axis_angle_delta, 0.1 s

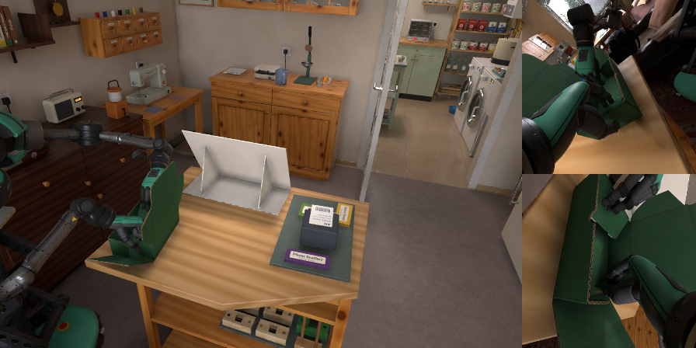R 538 -82 36, 33 -31 -89, 71 70 2, 0, tips 13 41 124, 24 51 124, 6 55 126, -10 43 56, -22 42 51. L 546 113 60, 3 -24 -97, 27 94 -23, 36, tips 15 -22 125, 24 -73 125, 6 -73 125, -10 -41 65, -22 -40 58. Base. Camera 801 -951 791, 11 86 -49, 99 -11 3

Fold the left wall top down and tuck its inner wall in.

right position: 0.0 -0.1 -0.3; rotation: -0.46 0.49 -0.74 0.4; thumb: 1.7 3.0 -1.6; index: -0.2 -0.9 -0.4; middle: -0.1 -2.1 -1.3; ring: 0.0 0.0 0.0; little: 0.0 0.0 0.0
left position: 0.0 0.0 -0.1; rotation: 0.72 -0.01 0.69 0.5; gripper: 3.7; thumb: 0.0 0.1 0.0; index: 0.0 0.0 0.0; middle: 0.0 0.1 0.0; ring: 0.0 0.0 0.2; little: 0.0 0.0 0.0
base: 0.0 0.0 0.0
